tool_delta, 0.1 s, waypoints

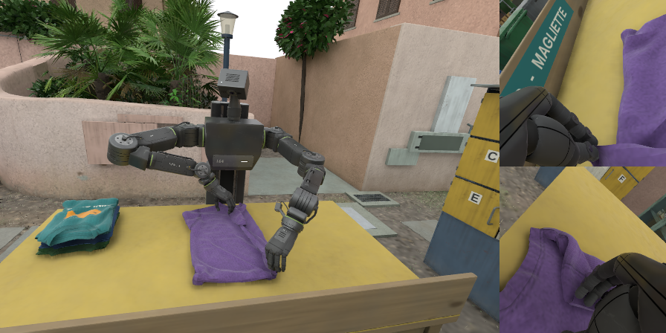R -72 520 928, 2 100 0, 100 -2 -5, 36, tips 13 15 104, 18 64 105, 4 63 105, -10 64 102, -23 65 92. L 102 487 566, -1 100 -2, 67 2 74, 0, tips 13 -34 105, 17 -43 106, 4 -39 106, -10 -38 102, -23 -40 92. Base. Camera 1329, 2 32 95, 100 -7 0

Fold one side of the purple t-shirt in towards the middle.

R504500499501500500500t500500500i500501500m500501500r499498500l501499500 L509487510500500495500t504468483i498517492m500509495r500499500l500499500 B500500500
